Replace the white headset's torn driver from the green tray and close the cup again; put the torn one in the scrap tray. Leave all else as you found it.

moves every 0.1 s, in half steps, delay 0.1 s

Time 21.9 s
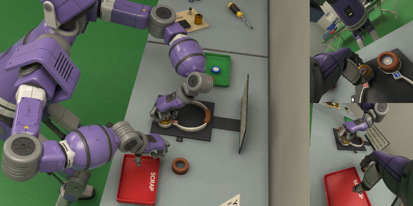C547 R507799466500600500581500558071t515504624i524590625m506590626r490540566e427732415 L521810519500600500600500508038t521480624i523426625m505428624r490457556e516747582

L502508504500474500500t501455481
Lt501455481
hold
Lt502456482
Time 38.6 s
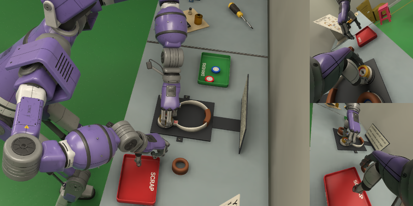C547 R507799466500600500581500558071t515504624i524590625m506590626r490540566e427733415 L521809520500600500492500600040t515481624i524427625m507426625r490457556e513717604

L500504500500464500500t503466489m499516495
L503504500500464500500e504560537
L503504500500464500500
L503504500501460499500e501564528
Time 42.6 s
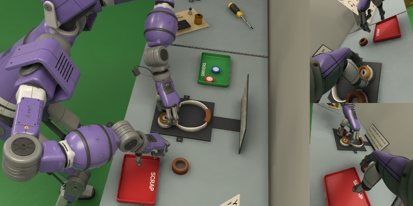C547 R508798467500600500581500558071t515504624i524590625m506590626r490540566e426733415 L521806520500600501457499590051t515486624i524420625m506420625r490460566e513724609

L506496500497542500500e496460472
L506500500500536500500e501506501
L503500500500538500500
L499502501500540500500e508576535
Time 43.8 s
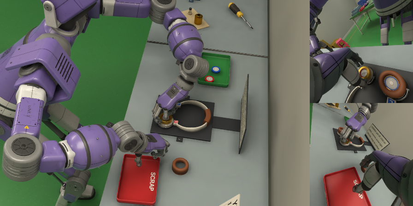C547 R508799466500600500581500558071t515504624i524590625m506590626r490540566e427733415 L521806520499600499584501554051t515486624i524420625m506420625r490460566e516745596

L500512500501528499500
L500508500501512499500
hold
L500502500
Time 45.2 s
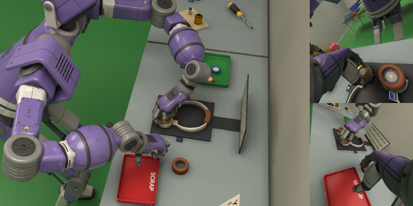C547 R508799467500600500581500558071t515504624i524590625m506590626r490540566e426733415 L521809520500600500585500553039t515479624i524426625m506426624r490460563e516746593

L500502500500398500500m500523492r500500497e486472585
L500502500500398500500t505458483m500522492r500500497
L500502500499412499500t504460484i498521494m500521493r500500497e492442541
L500502500499430499500t504463486i498519495m500519494e495436517
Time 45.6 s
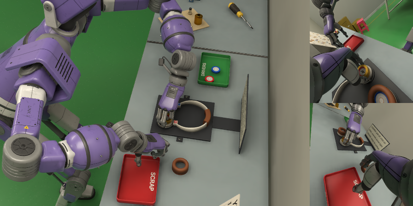C547 R507799467500600500581500558071t515504624i524590625m506590626r490540566e426733415 L521809520500600501531499595039t515479624i524426625m506426624r490460560e514740609

L500502500500442500500t504466488i498518496m500517495r500499498
L501502499500446500500t503469490i498516497m500516495r500499498e499438486
L500502500499446501500t503470491
L499502501500448503500t503471491i498515497m500515496r500499499
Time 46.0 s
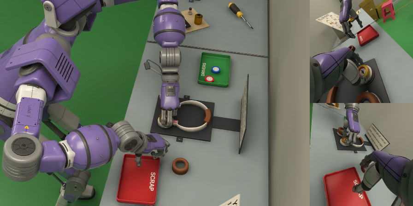C547 R507799466500600500581500558071t515504624i524590625m506590626r490540566e426733415 L521809520500600500485500599039t514479624i524426625m506426625r490459557e513726610

L500504500501448501500t503472492i498514497
L501504501501440499500t504472492m500515496r499498499e502544507
L501504501501420499500t504471492i498515497
L503504500500402500500t504470491m500516495e510552471
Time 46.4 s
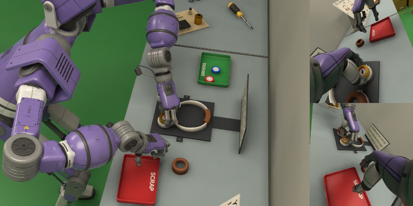C547 R508799467500600500581500558071t515504624i524590625m506590626r490540566e426733415 L521809520500600500452500588039t514479624i524426625m506425625r490457556e513731611

L503502500500396500500
L503502500501394499500
L501502501503392500500t504469490i497516496e512538410
L501502501503392500500
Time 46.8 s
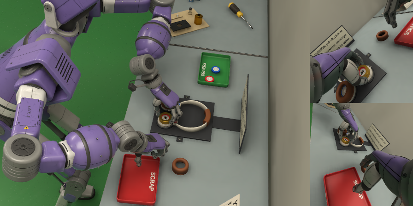C547 R508799467500600500581500558071t515504624i524590625m506590626r490540566e426733415 L521809520500600499403500526039t515480624i524426625m506426625r489457555e516742598

L501504501503392500500e501538405
L501504501503398500500t503468490m500516495e498520408
L500502503503416500500e497494424
L499502501503438500500t503467489i498517496e498484446
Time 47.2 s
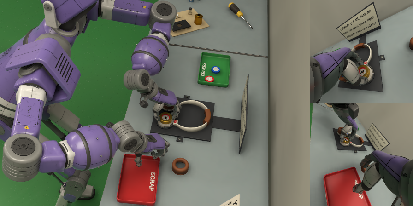C547 R508799466500600500581500558071t515504624i524590625m506590626r490540566e427733415 L521809520500600499406500465039t515480624i523426625m506426625r489457555e516746584

L499502501501466501500
hold
hold
L499498501e500490494
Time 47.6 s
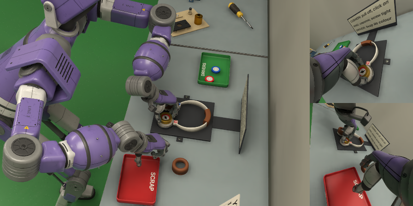C547 R508799467500600500581500558071t515504624i524590625m506590626r490540566e426733415 L521809520501600499416500446039t515480624i523426625m506426625r489457555e516744577

L499492501e501478496
L501492501501500501500t502470491i499515496m500515495
Lt502477495i499512498m500511497
L500500500
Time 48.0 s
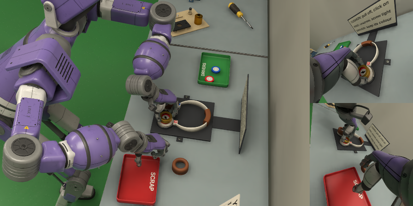C547 R508799466500600500581500558071t515504624i524590625m506590626r490540566e426733415 L521808520500600500416500446039t515480624i524426625m506426625r489457555e516741577

Lt502477494i498511498
R501498501t500504500i500498500m500497500 L500498500
R503494514t500509500i500492500m500492500 L500484500
R507488528t500502500i500499500m500499500 L499468504500504500500t502474493i499513497m501513496e502464504
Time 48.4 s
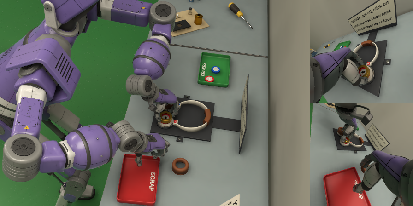C547 R508798467500600500581500558068t515506624i524588625m506588626r490540566e427733415 L521807520500600500416500446040t515480624i523426625m506426625r489457555e516742577

R512488552t500513500i500494500m500494499r500500499 L501454520500522500500t502473493e504436528
R518492572t500502500i500498500m500497500r500500501 L503450544500540500500i498514497e504432566
R522498591t500504500i500495500m500495500r500500501 L507464575500556500500e500448620
R527498607t500501500i500495500m500496500 L509478599500568500500t502469490i498515496m499515495
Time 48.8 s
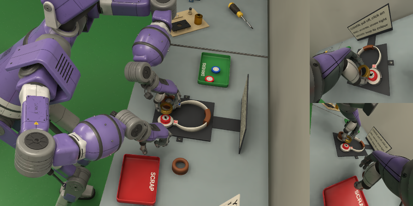C547 R511796478500600500581500558053t515514624i524583626m506582625r490540566e435729416 L522798525500600500407500462039t515480624i524426625m507426625r489457555e516732583

R528500614t501516498i499492500m500493499r500500498 L510492613501572501500t503466489i498517496m499517495
R528500614t500501500i500498500m500498500r500500499 L507496616501572501500t504463487i498519495m499518494
R525502605e601494553 L506500614500572500500
R522502597r500500501e590504556 L506502614500574500500i497518495
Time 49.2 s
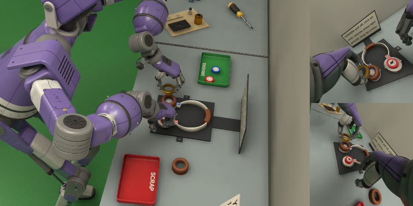C547 R517797501500600500581500559041t516521624i523577626m506577625r490540565e458722425 L523797548500600500401500513039t514480624i524427625m506426625r489457555e510726618

R519508583 L505512609500572500500t504465488m500517494
R517514570 L505526600500570500500t503467489i498517496
R515520549 L505546571500562500500t503468490i498516496m501516495
R510524531 L506562538500556500500t503469490e456530533
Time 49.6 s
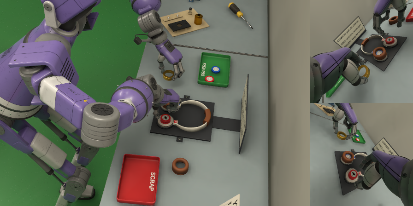C547 R521799518500600500581500559048t515515624i524578626m506578625r490540566e476724438 L525801570500600500422500562039t514480624i524427625m506426625r489457555e482731654

R505520513 L503566514500546500500i498515496m500515495e489530509
L503556506500536500500t503470491
L501540501500522500500
L500530500500510500500i498515497
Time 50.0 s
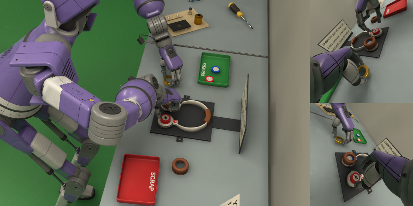C547 R521802520500600500581500558048t515515624i524578626m506578625r490540566e478726439 L525813572500600500441500580039t514480624i524427625m506426625r489457555e481735654

L499516499t503473492i498513497m500513496
Lt502479495i498510498m500511497
hold
Lt502478495i498511498
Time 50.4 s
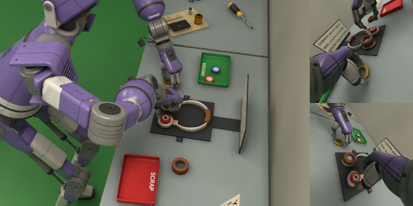C547 R521802520500600500581500558048t515515624i524578626m506578625r490540566e478726439 L525815572500600500441500581040t515480624i523426625m506426625r489457555e482736654

Lt501483497i499508499m500508498
R500510500 Lt500494499i500503499m500503499
R500520500 Lt500501500i500499500m500499500
R500530500 L500500500500498500500i500498500m500499500
R500532500 Lt500501500i500498500m500498500
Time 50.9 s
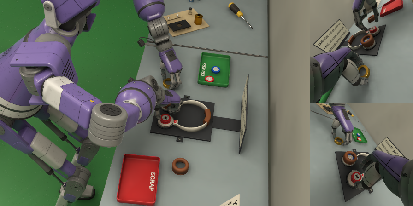C547 R521805520500600500581500558048t515515624i524578626m506578625r490540566e479728439 L525815572500600500441500581043t515483624i524425625m506424625r489457555e482736654

R499528499 Lt500502500i500498500m500498500
R499522499 L500498500t500506500i500495500m500494500r500501502
L500486500t500507500i500494500m500493500r500501505
L501472501500496500500t500504500i500496500m500496500
